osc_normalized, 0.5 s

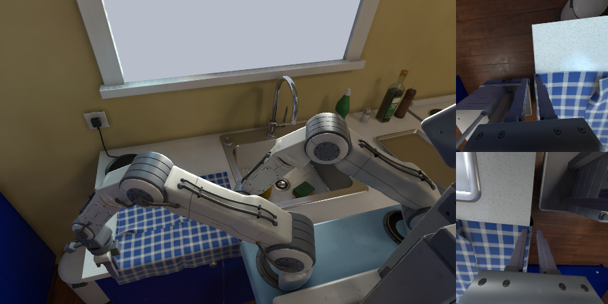R 473 223 925, -7 0 -100, -100 0 7, 19. L 471 644 928, -7 0 -100, 100 0 -7, 18. Camera 17 396 1783, 72 -19 -67, -25 -97 1

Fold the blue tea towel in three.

[0.308, -0.001, 0.003, 0.005, -0.023, 0.000, -0.67, 0.292, 0.006, -0.014, 0.006, -0.024, 0.002, -0.66]
